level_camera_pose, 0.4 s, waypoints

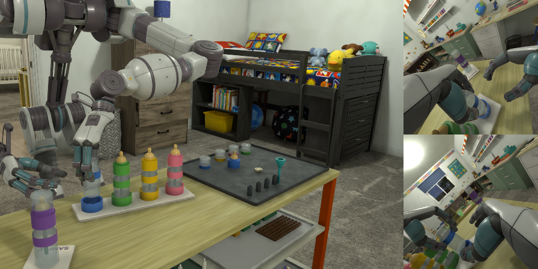R -394 412 943, 96 25 9, 9 1 -100, 72, tips 22 12 153, 29 105 154, 6 104 154. L -300 386 951, 0 100 0, 6 0 100, 40, tips 22 -25 153, 30 -84 154, 5 -86 154. Base. Camera 509, 1 27 96, 100 -4 0
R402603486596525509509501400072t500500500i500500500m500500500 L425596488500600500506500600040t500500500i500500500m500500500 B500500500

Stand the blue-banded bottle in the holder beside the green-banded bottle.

R401603486597525507507501400072 L425600488500600500506500600025t501483497i500508498m500507498 B499500500
